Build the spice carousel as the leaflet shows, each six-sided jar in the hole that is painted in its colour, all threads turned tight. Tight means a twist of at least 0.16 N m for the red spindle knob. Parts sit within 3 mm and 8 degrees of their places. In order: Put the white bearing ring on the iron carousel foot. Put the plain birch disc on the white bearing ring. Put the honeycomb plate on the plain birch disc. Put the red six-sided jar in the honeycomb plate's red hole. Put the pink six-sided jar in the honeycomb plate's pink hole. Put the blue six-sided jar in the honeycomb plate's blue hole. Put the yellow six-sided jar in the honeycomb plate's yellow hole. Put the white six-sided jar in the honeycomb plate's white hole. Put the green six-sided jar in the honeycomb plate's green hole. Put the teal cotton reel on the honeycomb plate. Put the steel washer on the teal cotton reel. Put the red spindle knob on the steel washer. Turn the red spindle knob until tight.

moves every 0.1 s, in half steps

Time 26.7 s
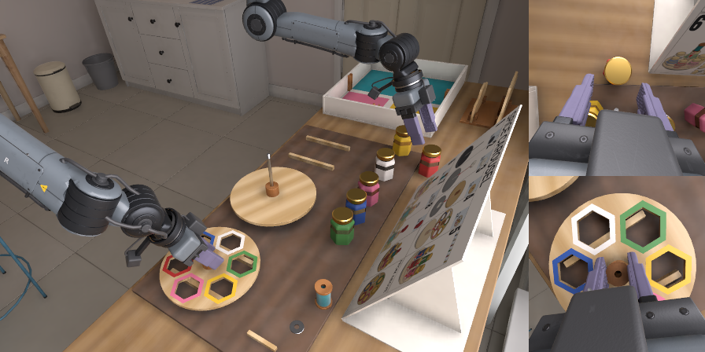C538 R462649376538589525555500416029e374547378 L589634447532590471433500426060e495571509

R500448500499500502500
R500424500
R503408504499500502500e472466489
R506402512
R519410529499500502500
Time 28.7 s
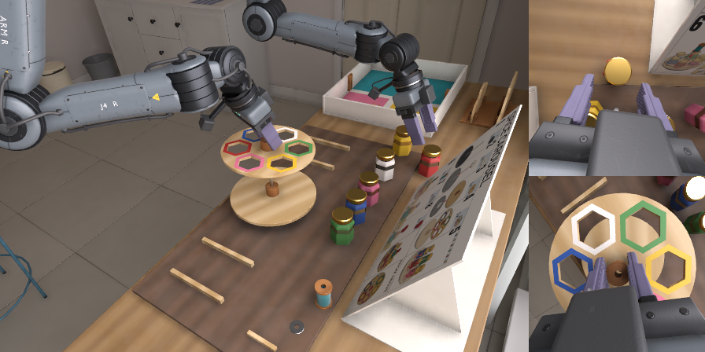C538 R496614425533592522554500416029e396563384 L589634447532590471433500426060e496571509

R498504499e498496495
hold
hold
R500500500
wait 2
R501502498
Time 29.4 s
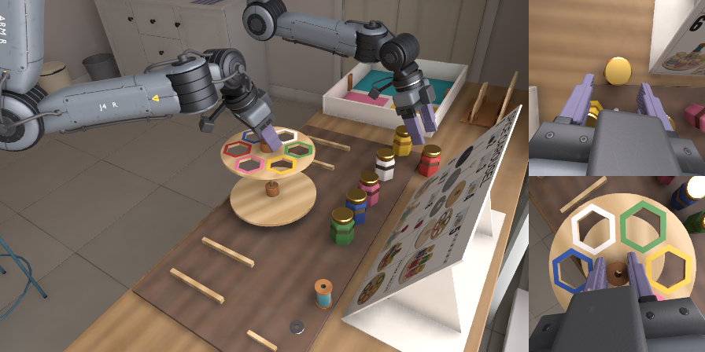C538 R495615425533592521555500416029e396563383 L589634447532590471433500426060e496570509

R501504498
R500506500
R500506500
R501508498
R500510500
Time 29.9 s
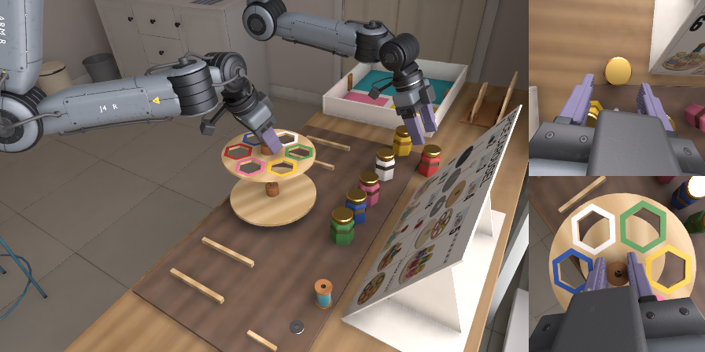C538 R496616425533592521554500416029e396562382 L589634447532590471433500426060e496570509

R500510500
R502510501
R502510501
R501508503
R501508503502500496500
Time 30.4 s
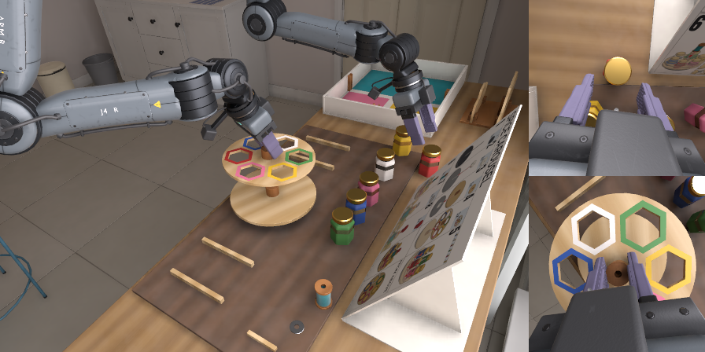C538 R495619425533592521554500416029e397562380 L589634447532590471433500426060e496570509

R500508500505500494500
R500506500
R500502500501500498500
hold
hold
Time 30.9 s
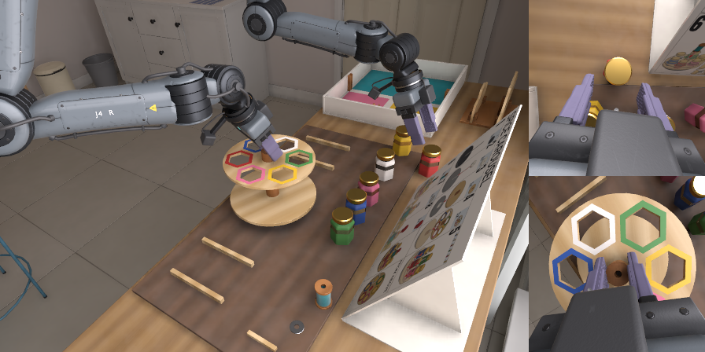C538 R495621425536591523555500416029e395561377 L589634447532590471433500426060e496570509

R500508500501500498500 L504504495500500500496
R500518500502500496500 L509510491
R500534500503500495500 L515514487
R500546500 L516518485
R500556500501500498500 L518522486
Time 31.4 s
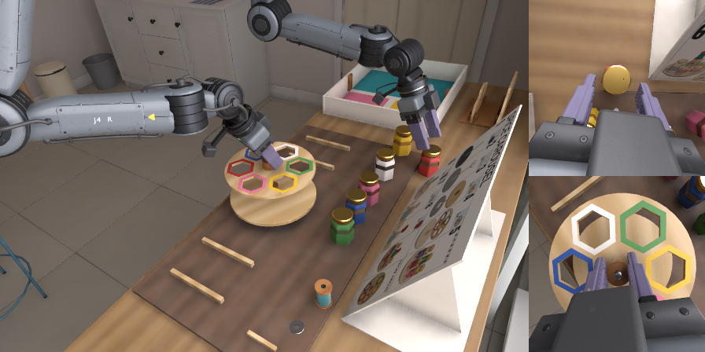C538 R495628425538589524555500416029e395560375 L592637445532590471433500426056e499571507

R500556500 L515522487
R500542500 L510518489
R500526500 L505516494
R500514500 L504512497
R500508500500500500521 L502508501500500500473
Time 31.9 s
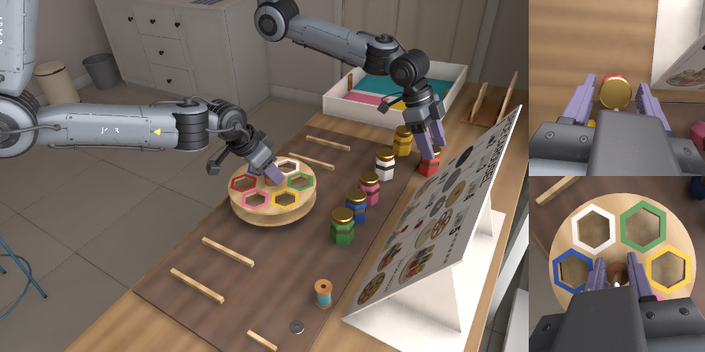C538 R495638425538589525555500416029e396561376 L594642442532590471433500426056e503570505

R500506500 L500506500
L500504500
R500500500
hold
hold
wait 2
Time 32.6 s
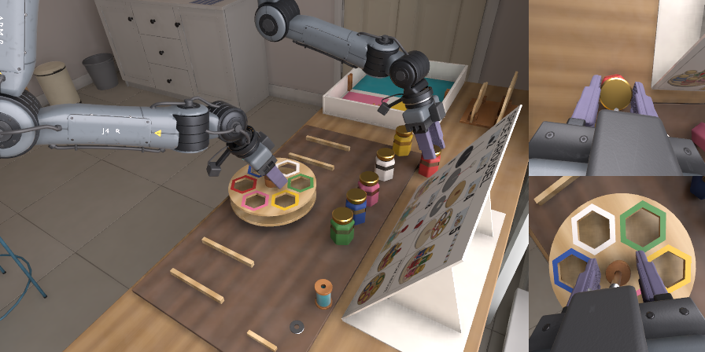C538 R495639425538589525555500416050e397561376 L594643442532590471433500426042e504570505

R492494494500502500500 L500488500
R484488488500506500500 L500470500500504500500
R470478475500510500500 L496446498500508500500
R457468460499516502500 L492422498500512500500
R453462440499520502500 L471414495500516500500
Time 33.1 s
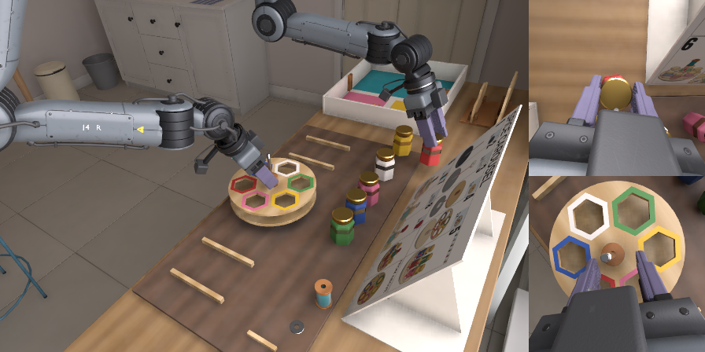C538 R489634419540589521548500412050e389556372 L594631442530590470429500429042e501571505

R454462428499520502500 L447418495500518500500
R458464420499522502500 L423442495500520500500
R462466416499522502500 L403466494500518500500
R464466417500522500500 L393484496499516502500
R464466417500522500500 L392494495499516502500e426484536
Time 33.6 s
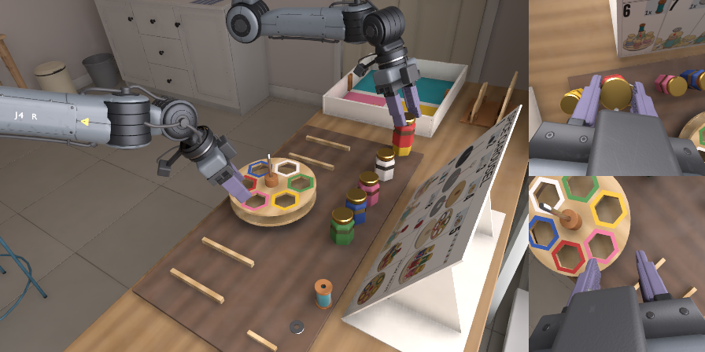C538 R478624397542590512528500404050e377540359 L572617441525590465418500442042e483569505

R463468414499522502500 L391500493500516500500e438480557
R464468417499522502500 L392500494500516500500
R467470425499520502500 L392498494500516500500
R473474436499516502500 L392498494500516500500
R482482454500512500500 L392498494500516500500
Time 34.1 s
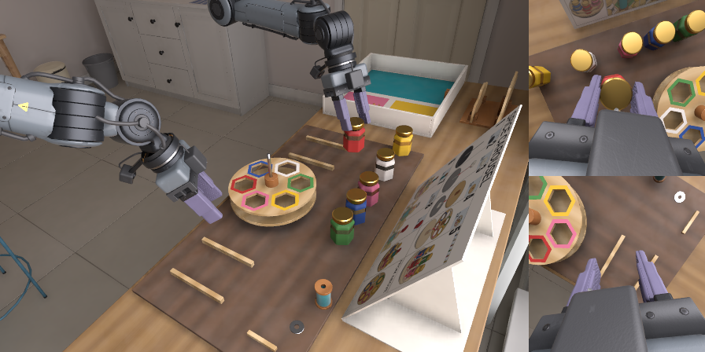C538 R468615376542591504510500400050e373520345 L542617439519591462411500455042e472562527

R489490473500508500500 L392498494500514500500
R495496487 L392498495499514502500e530472576
L392498495499516502500e532478555
L391498493500516500500e536488537
L394498490500514500500e529498514
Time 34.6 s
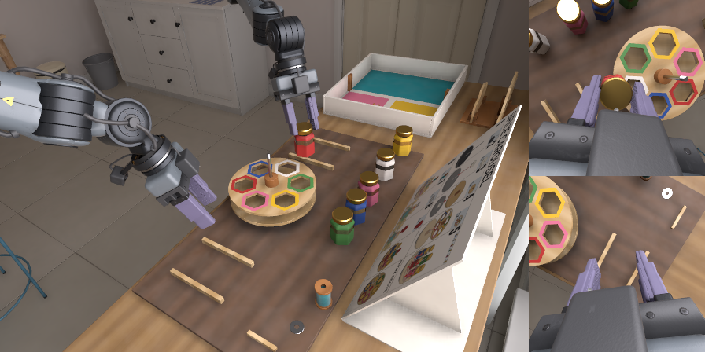C538 R467614372542591502506500400050e373515342 L512616437513590459405500469042e481556546

L397498480500514500500e510510487
L398498467500516500500
L401498456502516501500
L409500448500514500500
L422514450500514500500
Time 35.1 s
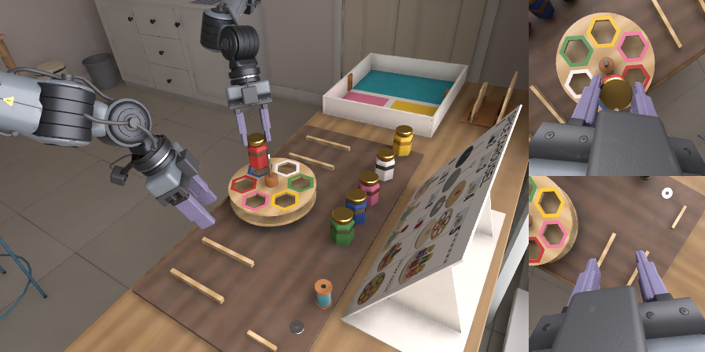C538 R467614372542591502506500400050e373515342 L484616428508590458401500483042e479561536

L439528460500514500500
L467532476499512502500
L488528492
L499516502
L501504503500502500500
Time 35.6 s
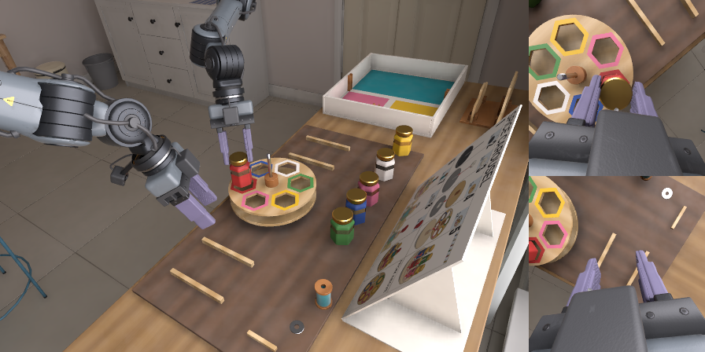C538 R467614372542591502506500400050e373515342 L476623422504590457400500491042e476562531

hold
L503500499500500500500
hold
hold
L502504501500496500500
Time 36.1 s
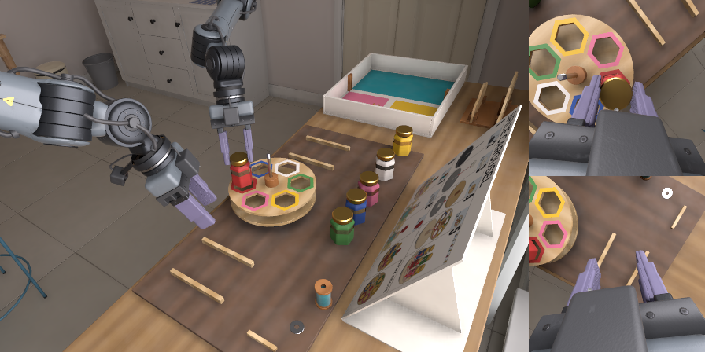C538 R467614372542591502506500400050e373515342 L476624422503590457400500492042e476562531

L502510501500494500500
L502520501
L502530501
L502532501
L500528500
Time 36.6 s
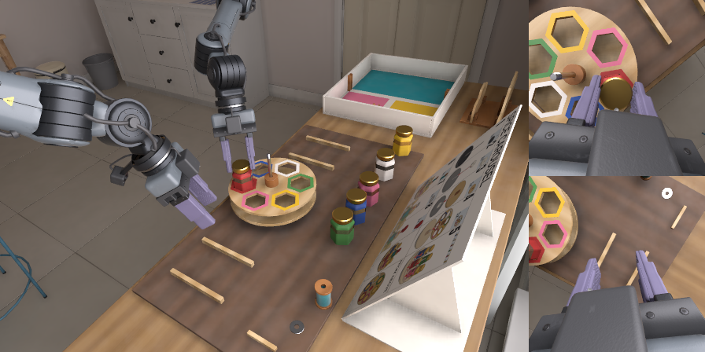C538 R467614372542591502506500400050e373515342 L476630422505590458401500489042e475562531

L500518500
L500510500500500500514
L500506500
hold
hold
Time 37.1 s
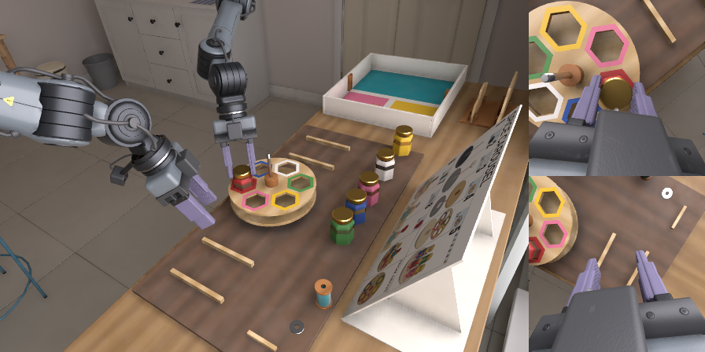C538 R467614372542591502506500400050e373515342 L476633422505590458401500489044e475562531

hold
hold
hold
hold
L499496513
L499490526500498500500
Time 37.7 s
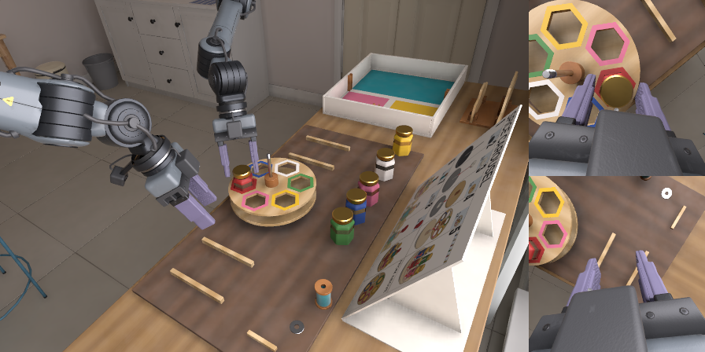C538 R467614372542591502506500400050e373515342 L476632424505590458401500489056e475562532

L506482549502494501500
L519476562502490501504
L554482545501490498500
L585492520501490498500
L602500495500490500500
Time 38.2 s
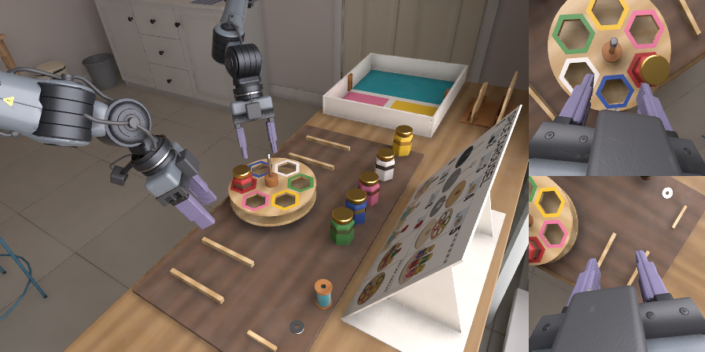C538 R467614372542591502506500400050e373515342 L490628434508591459402500480060e480558543

L603504484500490500500
L602506482500490500500
L602508480500492500500
L604508481500492500500
L602508480500490500500
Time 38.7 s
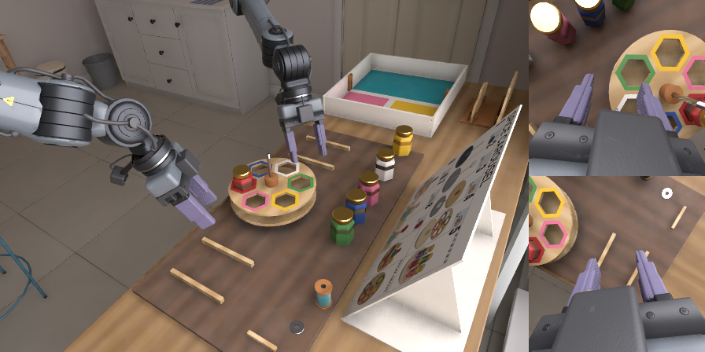C538 R467614372542591502506500400050e373515342 L519630429512591460404500471060e484562536

L602508482500490500500
L600506481500492500500
L594506483500492500500e506522436
L583506484502494501500
L556504489502496501500
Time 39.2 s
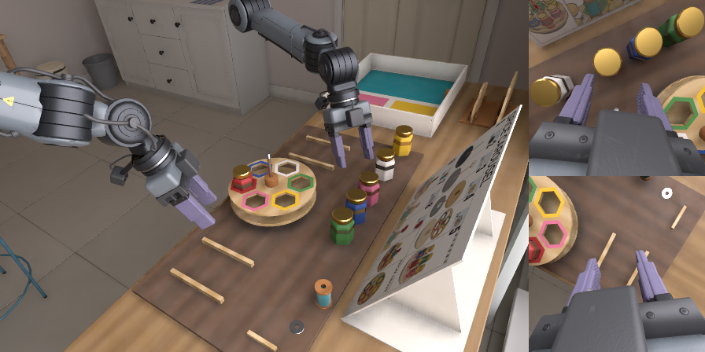C538 R467614372542591502506500400050e373515342 L544632424514591462406500465060e485568520

L537502493500496500500
L516502499
hold
hold
L503504493500500500496
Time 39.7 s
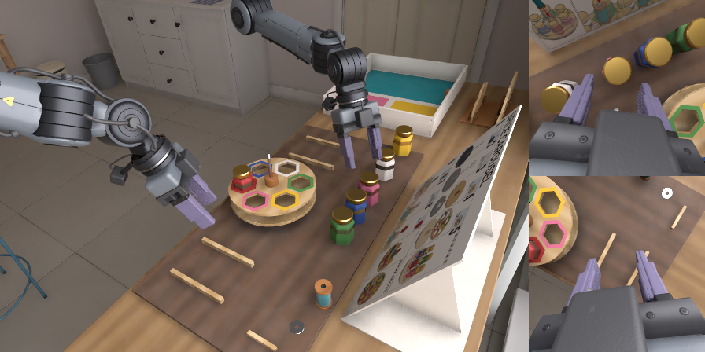C538 R467614372542591502506500400050e373515342 L547632424515591462407500463060e487569517

L508512484
L511522472
L513528468
L509528476
L504522486
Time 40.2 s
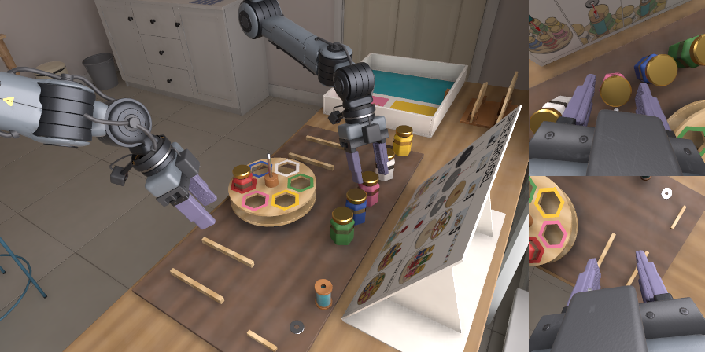C538 R467614372542591502506500400050e373515342 L550639417515591462407500463056e492570512

L500514496
L500510500500500500473
hold
L500504500
hold
hold
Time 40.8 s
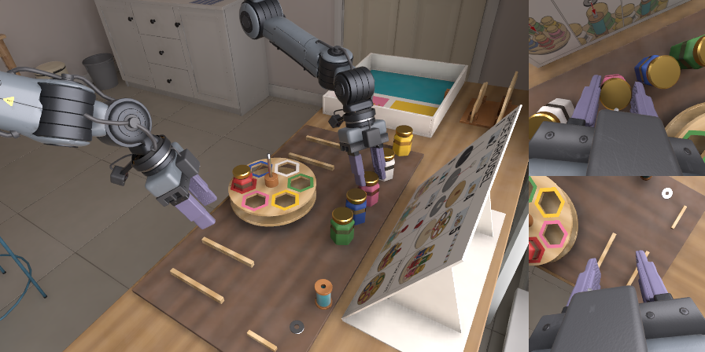C538 R467614372542591502506500400050e373515342 L550640417515591462407500463042e493570511

L500492500
L500476500501502498500
L500448500
L498424499500504500500
L486410498499506502500
